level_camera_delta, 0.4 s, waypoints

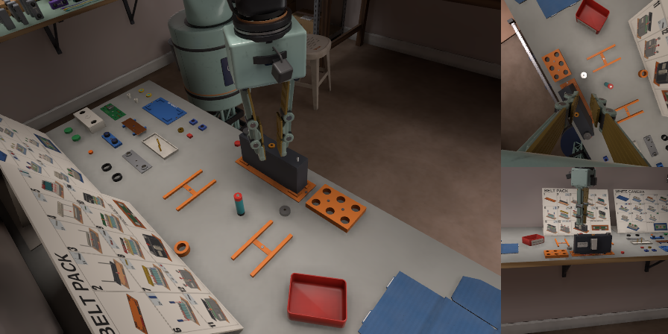R 0 444 503, 0 100 -1, -98 0 -20, 31. Base. Camera 606, -7 71 70, 100 9 0

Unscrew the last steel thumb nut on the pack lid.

R471496568501564500500 B500500500
